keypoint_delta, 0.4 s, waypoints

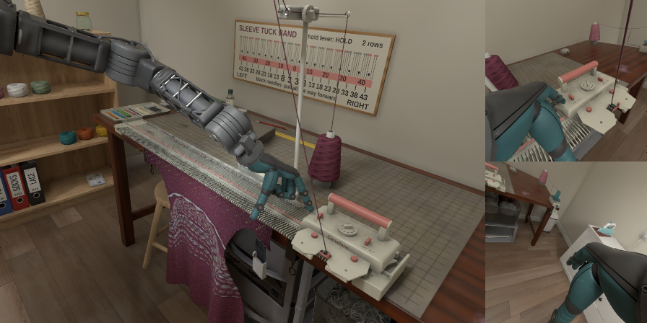R -281 217 -115, 0 100 0, 100 0 -7, 96, tips 15 -12 123, 21 106 124, 4 106 125, -13 107 122. L 118 396 583, 18 90 -40, -91 0 -41, 89, tips 13 31 114, 21 -106 124, 5 -40 64, -10 -38 59. Base. Camera 1224, 2 43 90, 100 -6 0

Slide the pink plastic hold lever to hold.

R500500500 L514508489509496493501495489t500500500i500500500m500501501r500500500 B500500500
